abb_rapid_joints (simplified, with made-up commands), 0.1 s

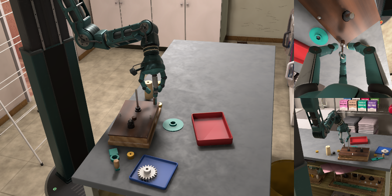R joints -26 11 95 -36 -87 -119, 456 114 113, 0 0 -100, -78 63 0, 30, tips 0 -23 152, 20 12 153, -20 12 153. Torso joints 822. Base. Camera 1213 -666 747, -61 59 -52, 73 68 -7
MoveAbsJ [-26.2,10.7,94.9,-35.6,-87.1,-118.9], v10, fine, tool0;
g_MoveTo 30.4;
Set_thumb [0.0,-23.3,152.2];
Set_index [20.4,11.8,152.6];
Set_middle [-20.4,11.8,152.6];
Set_torso [821.7];
Set_base [0.0,0.0,0.0];

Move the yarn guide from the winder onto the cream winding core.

MoveAbsJ [-26.2,10.1,90.6,-35.9,-83.0,-115.9], v200, fine, tool0;
g_MoveTo 30.9;
Set_thumb [0.0,-23.6,152.6];
Set_index [20.8,11.9,152.7];
Set_middle [-20.8,11.8,152.7];
Set_base [0.2,0.0,0.0];
